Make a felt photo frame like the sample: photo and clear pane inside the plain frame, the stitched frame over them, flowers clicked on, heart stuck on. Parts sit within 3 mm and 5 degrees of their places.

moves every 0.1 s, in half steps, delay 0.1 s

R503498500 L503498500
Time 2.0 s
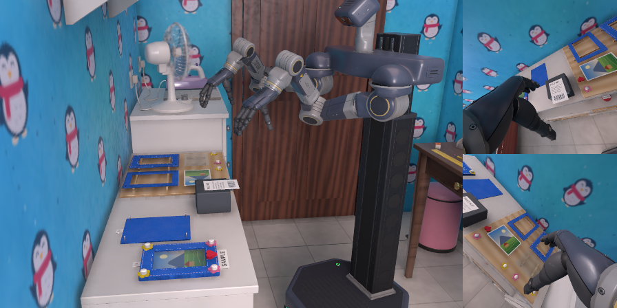C519 R487590667500600500406500465096t515488623i521606624m504606625r487607622l472604602e535581738 L518593588500600500594500535096t515512623i521394624m504394625r487393622l472396602e577591642

hold
Li501500500r500511501l500502501
R503498497 L503500497i502500500m501500500r500542494l502524507
Li502500500m502500500r502563467l506554496
Lr503551448l507561468
Ll504538454
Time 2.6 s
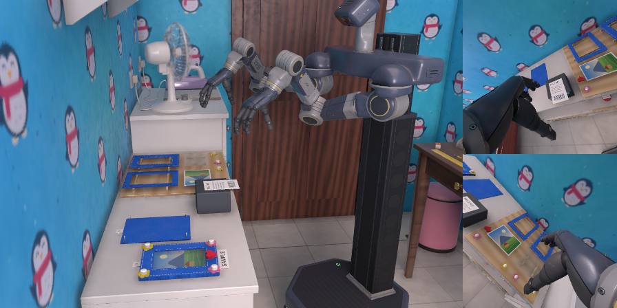C519 R487590667500600500406500465096t515488623i521606624m504606625r487607622l472604602e535581738 L518593588500600500594500535096t515512623i523394624m506394625r489457591l477450598e577591642

Ll502511463
Ll500500484
Lr500500495l501499494
Ll500500498
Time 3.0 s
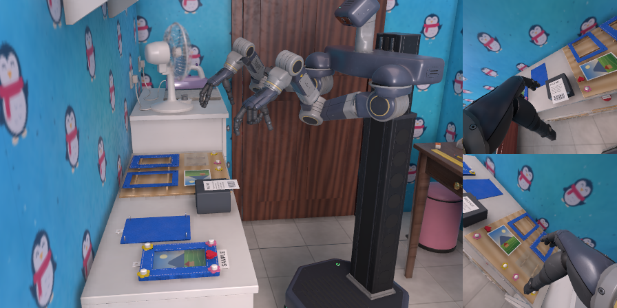C519 R487590667500600500406500465096t515488623i521606624m504606625r487607622l472604602e535581738 L518593588500600500594500535096t515512623i523394624m506394625r490460570l479461561e577591642

L500498494500498503500r500500498
L499500487497496506500r500499499e495518489
L499502479496492507500e491534479
L499502473494490508500e489544471
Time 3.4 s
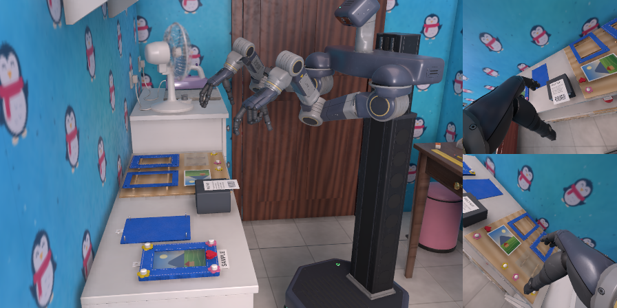C519 R487590667500600500406500465096t515488623i521606624m504606625r487607622l472604602e535581738 L517593586498600498593503537096t515512623i523394624m506394625r490460567l478461560e576594639

L497504470493490510500e488550464
L497508467491490511500e491560456
L498510466490490512500e494568447
L499514467488492514500e502574441
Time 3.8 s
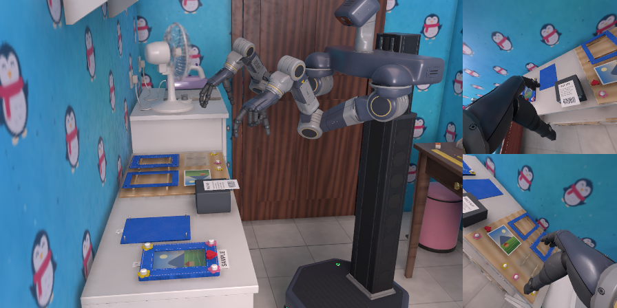C519 R487589667500600500406500465096t515488623i521606624m504606625r487607622l472604602e535581738 L516594579491599492589512544096t515512623i523394624m506394625r490459566l478461560e574607630

L501520472488494511500e507578435
L502528476490496510500e516578427
L508538482491498508500e528578424
L513548488494502505500e539574425
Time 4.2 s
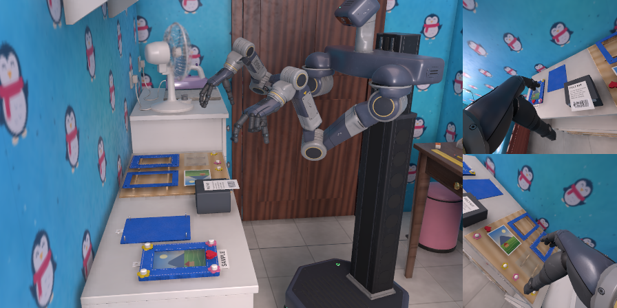C519 R487589667500600500406500465096t515488623i521606624m504606625r487607622l472604602e535581738 L515600573483597483586523546096t515512623i523394624m506394625r490459566l478461560e578624615

L517556495496504501500e546568426
L521564502499506499500e554562429
L528572506503508494500e563556435
L534576512506508492500e568546441
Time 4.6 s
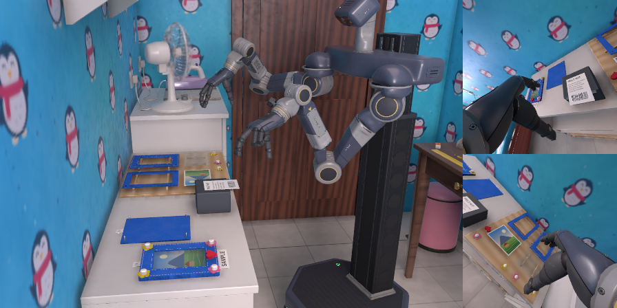C519 R487590667500600500406500465096t515488623i521606624m504606625r487607622l472604602e535581738 L519613573482597481587524542096t515512623i523394624m506394625r490459566l478461560e590638599

L539576518509508489500e571538450
L545574521510508488500e569530459
L547570524513508488500e566524468
L546562525513506488500e560518476
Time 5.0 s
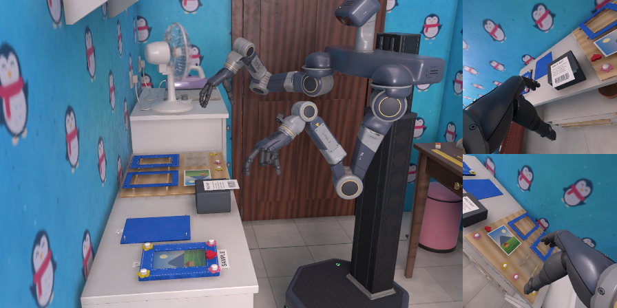C519 R487590667500600500406500465096t515488623i521606624m504606625r487607622l472604602e535581738 L528630577490599488591514538096t515512623i523394624m506394625r490459566l478461560e605645590

L543552522513504488500e550512483
L539542521512504489500e543508487
L532532516510504490500e533504491
L522520512507502493500
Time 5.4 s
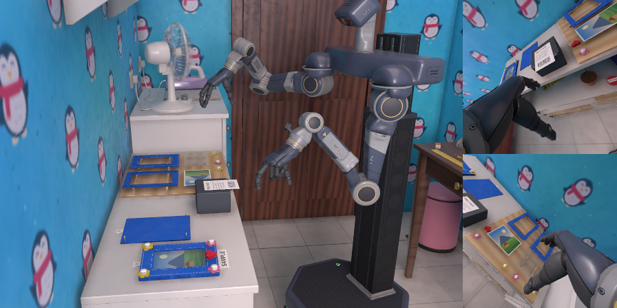C519 R487589667500600500406500465096t515488623i521606624m504606625r487607622l472604602e535581738 L537641583498600497593503535096t515512623i523394624m506394625r490459566l478461560e616647587

L513510507
hold
hold
hold
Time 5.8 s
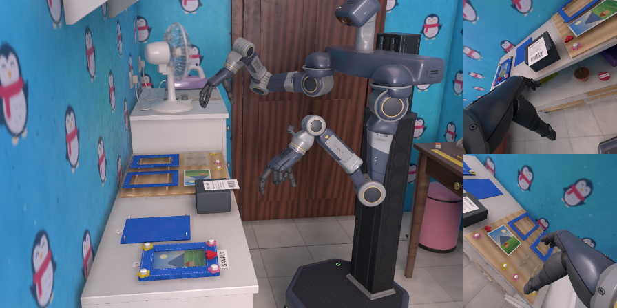C519 R487590667500600500406500465096t515488623i521606624m504606625r487607622l472604602e535581738 L539643584500600499594500535096t515512623i523394624m506394625r490459566l478461560e617647587

L503500497
hold
Rr500497501
Ri501500500m501500500r500476499l501488505
Ri502500500m502500500r501442481l504457504
Ri502500500r502440455l507437480
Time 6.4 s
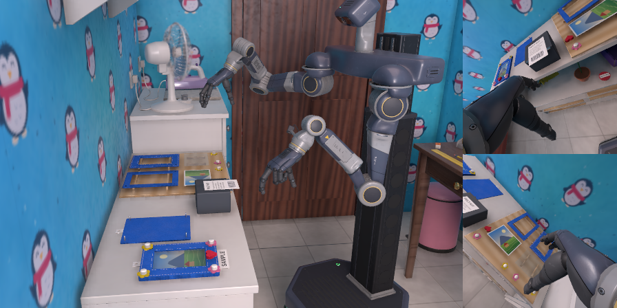C519 R487590667500600500406500465096t515488623i522605624m505606625r487577620l473588608e535581738 L539643584500600499594500535096t515512623i523394624m506394625r490459566l478461560e617647587

Rr503462450l506450456
Rl503478458
Rr501499489l500498476
Rr500500498l500501494
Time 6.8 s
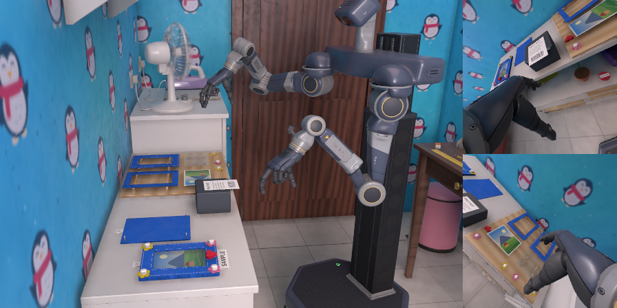C519 R487590667500600500406500465096t515488623i523606624m506606625r490539570l478538562e535581738 L539643584500600499594500535096t515512623i523394624m506394625r490459566l478461560e617647587

Rr500501496l500501496 L501496499
R503488500e500490500 L501488499e497490500
R503474500r500500498e500476500 L503476500e499476499
R504460499r500500499e499462499 L503462500e497464500
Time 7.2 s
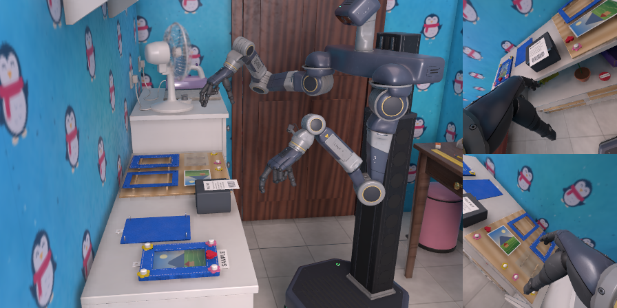C519 R487586667500600500406500465096t515488623i523606624m506606625r490540567l478539560e535578738 L539639584500600499594500535096t515512623i523394624m506394625r490459566l478461560e617645587

R504450499e497454497 L504450499e490458501
R503450497e497454497 L501450499e490458501
R501456499e497460497 L501458499e496458498
R501456499e499460499 L501460499e497460500
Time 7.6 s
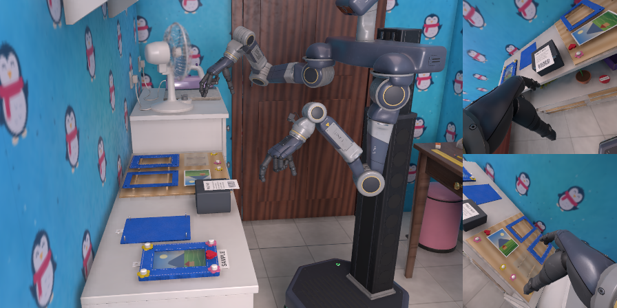C519 R487577667500600500406500465096t515488623i523606624m506606625r490540567l478539560e535568738 L539630584500600499594500535096t515512623i523394624m506394625r490459566l478461560e615636587

R503458500e499460499 L501458499e497460500
R504460499e500462500 L503460500e500460500
R504460499e500462500 L504462499e503460500
R501460499e500460500 L504460499e500460500
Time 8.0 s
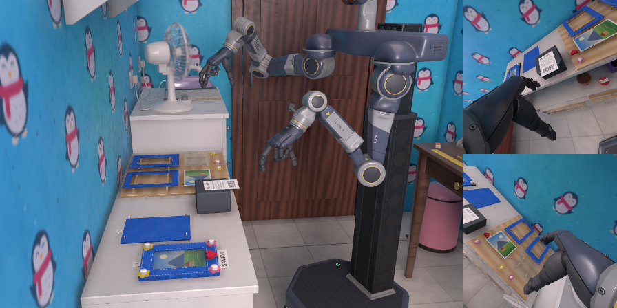C519 R487568667500600500406500465096t515488623i523606624m506606625r490540567l478539560e535560738 L539621584500600499594500535096t515512623i523394624m506394625r490459566l478461560e615627587

R501460499e500460500 L501460499e500460500
R504466499e500464500 L501466499e506460500
R504476499e503474500 L501478499e513466499
hold
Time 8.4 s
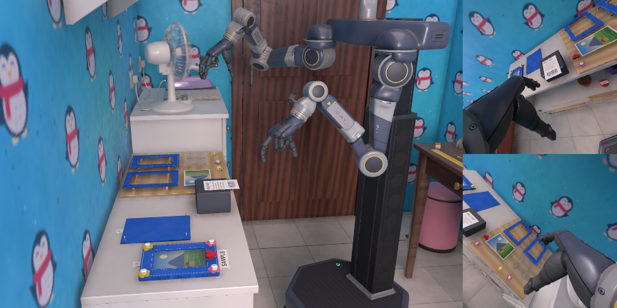C519 R487561667500600500406500465096t515488623i523606624m506606625r490540567l478539560e535552738 L539614584500600499594500535096t515512623i523394624m506394625r490459566l478461560e617619587

hold
hold
hold
hold
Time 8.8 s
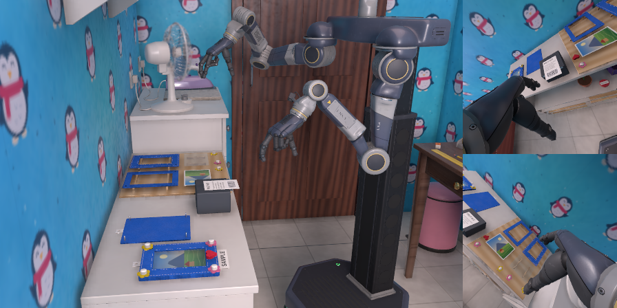C519 R487561667500600500406500465096t515488623i523606624m506606625r490540567l478539560e535552738 L538614584500600499594500535096t515512623i523394624m506394625r490459566l478461560e617618587

L504498499 B501500501
B508497504
B520494510
B532490516
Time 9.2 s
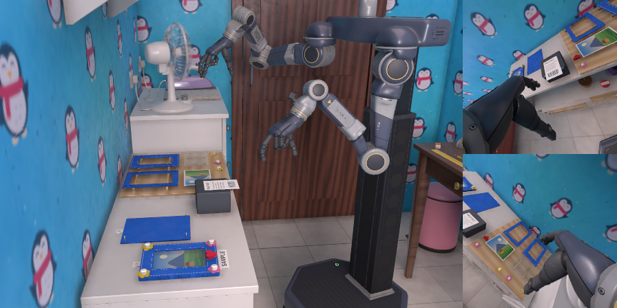C519 R485560665500600500407500464096t515488623i523606624m506606625r490540567l478539560e530552736 L537614583499600499593501536096t515512623i523394624m506394625r490459566l478461560e614618586

L490502498501500499500 B542488521
B549486524
B552485525
L503500497 B551485526
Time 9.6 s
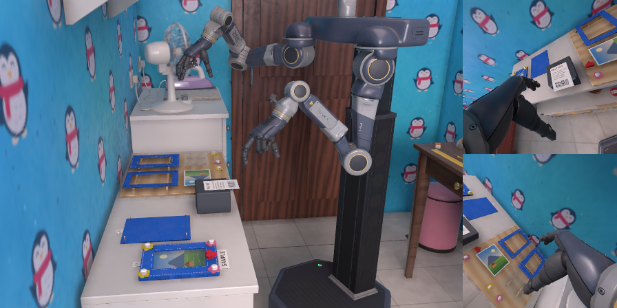C519 R457561651501600500410501456096t515488623i523606624m506606625r490540567l478539560e503552728 L516614574500600500590500544096t515512623i523394624m506394625r490459566l478461560e596618584

B548486524
B542488521
B533490517
B522493512
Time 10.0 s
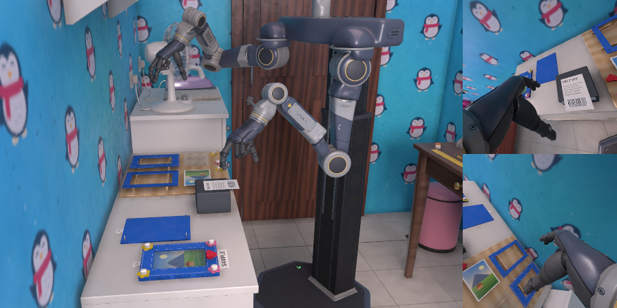C519 R439561640501600500413501451096t515488623i523606624m506606625r490540567l478539560e478552718 L503614566500600500587500549096t515512623i523394624m506394625r490459566l478461560e581618581

B510497505
hold
hold
hold
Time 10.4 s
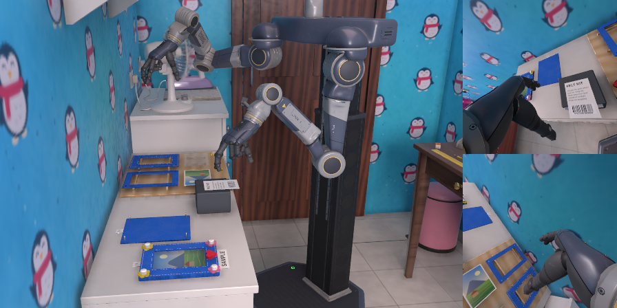C519 R440560640500600500413500451096t515488623i523606624m506606625r490540567l478539560e475552717 L503614566500600500587500549096t515512623i523394624m506394625r490459566l478461560e580618580

hold
hold
hold
hold
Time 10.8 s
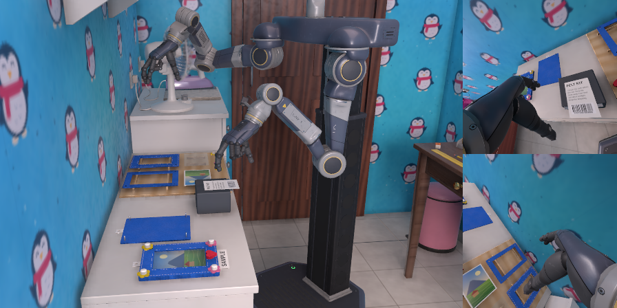C519 R438561639501600500413501451096t515488623i523606624m506606625r490540567l478539560e475552717 L502614565500600500587500549096t515512623i523394624m506394625r490459566l478461560e579618580

hold
hold
R500514500500496500500t500502501i500496501m500498500
R496534501500492500500t500510501i500486501m500489500
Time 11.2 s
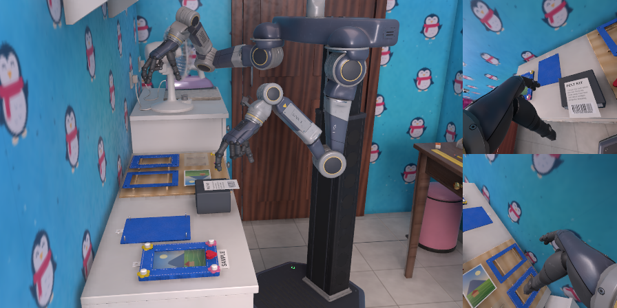C519 R438563639501600500414501449096t515489623i523603625m506605625r490540567l478539560e475553717 L502614565500600500587500549096t515512623i523394624m506394625r490459566l478461560e579618580

R490558504500484500500t500511501i501486501m500488500
R486578508500474500500t500514501i501489500m500488500
R484592509500464500500t500512500i500489500m500488500e538572517
R483600508500458503500t500512500i500489500m500488500e542570512
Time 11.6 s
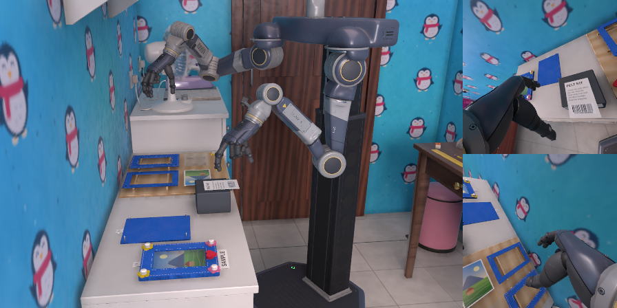C519 R434581641501600500427501431066t515506625i524585626m506588625r490540567l478539560e481566720 L502614565500600500587500549096t515512623i523394624m506394625r490459566l478461560e579618580

R481602507499452501500t500512500i500489500m501488500e540566504
R483600508500450500500t500511500i500489500m501488500e531558495
R483598508500448503500t500510500i500495500m500490500e523546492
R483598508500448503500t500502500i500496500m500495500
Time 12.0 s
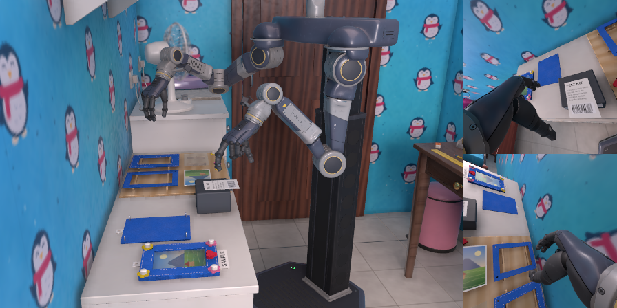C519 R430604643500600500458500409041t515518625i524574626m506574625r490540567l478539560e488579719 L502614565500600500587500549096t515512623i523394624m506394625r490459566l478461560e579618580

R481600509501448501500t500502500m500497500
R481602507500450500500i500497500r500500499
R481602507499452501500t500507499i500495499m500496499r500500498l501500499
R483600508500456503500t500502500i500499500m500499500r500500499l501500500e483514467
